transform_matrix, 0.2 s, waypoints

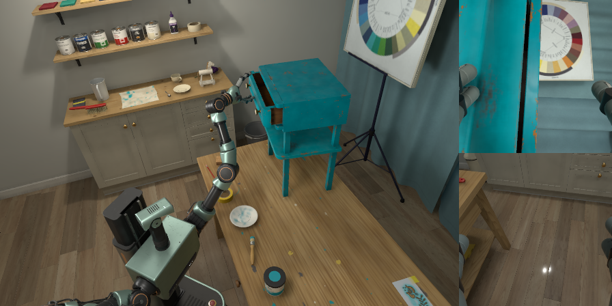R 381 -492 282, 74 -41 -53, -49 -87 -2, 126, tips 0 -75 146, 12 74 147, -12 74 147. L 173 718 606, 31 95 1, -2 -1 100, 110, tips 0 64 146, 12 -63 147, -12 -64 146. Camera 809 -562 1324, -41 67 -62, 88 47 -9
right matrix: 0.452 -0.492 0.744 0.381 -0.278 -0.871 -0.406 -0.492 0.848 -0.023 -0.530 0.282; gripper: 0.126; thumb: 0.000 -0.075 0.146; index: 0.012 0.074 0.147; middle: -0.012 0.074 0.147
left matrix: -0.952 -0.020 0.306 0.173 0.306 -0.009 0.952 0.718 -0.016 1.000 0.014 0.606; gripper: 0.110; thumb: 0.000 0.064 0.146; index: 0.012 -0.063 0.147; middle: -0.012 -0.064 0.146

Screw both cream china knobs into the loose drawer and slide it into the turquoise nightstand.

right matrix: 0.453 -0.492 0.744 0.381 -0.277 -0.870 -0.407 -0.492 0.847 -0.022 -0.530 0.282
left matrix: -0.952 -0.020 0.307 0.179 0.307 -0.009 0.952 0.722 -0.016 1.000 0.014 0.606; middle: -0.012 -0.064 0.147
